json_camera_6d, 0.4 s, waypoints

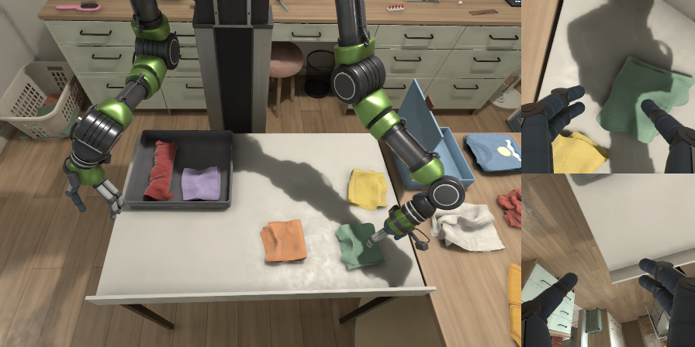R -422 93 770, -1 85 52, 99 10 -14, 77, tips 0 -48 145, 12 46 146, -12 46 146. L 363 188 865, -3 55 84, -92 31 -24, 71, tips 0 51 146, 12 -37 147, -12 -37 147. Base. Camera 868, 3 -55 -83
{"right": {"position": [-0.422, 0.093, 0.770], "rotation": [0.168, -0.515, 0.840, 0.986, 0.100, -0.136], "gripper": 0.077, "thumb": [0.000, -0.048, 0.145], "index": [0.012, 0.046, 0.146], "middle": [-0.012, 0.046, 0.146]}, "left": {"position": [0.363, 0.188, 0.865], "rotation": [0.387, 0.778, -0.494, -0.922, 0.309, -0.235], "gripper": 0.071, "thumb": [0.000, 0.051, 0.146], "index": [0.012, -0.037, 0.147], "middle": [-0.012, -0.037, 0.147]}, "base": [0.000, 0.000, 0.000]}

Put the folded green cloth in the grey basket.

{"right": {"position": [-0.422, 0.093, 0.770], "rotation": [0.168, -0.515, 0.840, 0.986, 0.100, -0.136], "gripper": 0.078, "thumb": [0.000, -0.048, 0.145], "index": [0.012, 0.047, 0.146], "middle": [-0.012, 0.047, 0.146]}, "left": {"position": [0.354, 0.187, 0.863], "rotation": [0.677, 0.624, -0.390, -0.735, 0.555, -0.389], "gripper": 0.059, "thumb": [0.000, 0.042, 0.146], "index": [0.012, -0.035, 0.146], "middle": [-0.012, -0.035, 0.147]}, "base": [0.000, 0.000, 0.000]}
